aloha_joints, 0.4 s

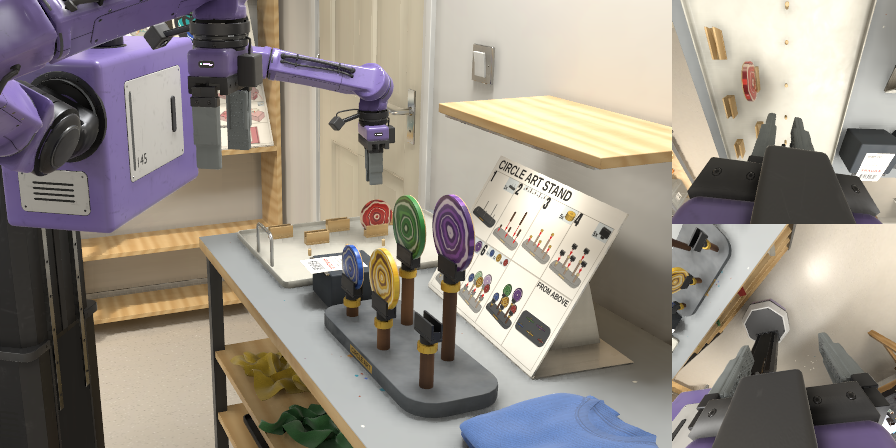R joints 155 70 60 128 79 129 -170, 335 -255 430, 0 0 -100, 0 -100 0, 94. L joints 83 103 85 89 -61 -92 38, 349 644 168, 3 0 -100, 42 -91 1, 24. Torso joints 815. Base. Camera 707 -1243 665, -22 93 -30, 97 23 0
[1.448, 1.802, 1.487, 1.561, -1.061, -1.597, 0.657, 0.25, 2.698, 1.221, 1.052, 2.229, 1.378, 2.256, -2.972, 1.00, 0.815, 0.000, 0.000, 0.000]

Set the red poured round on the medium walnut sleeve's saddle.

[1.419, 1.653, 1.382, 1.170, -0.988, -1.495, 0.541, 0.25, 2.700, 1.224, 1.051, 2.230, 1.375, 2.259, -2.975, 1.00, 0.815, 0.000, 0.000, 0.000]
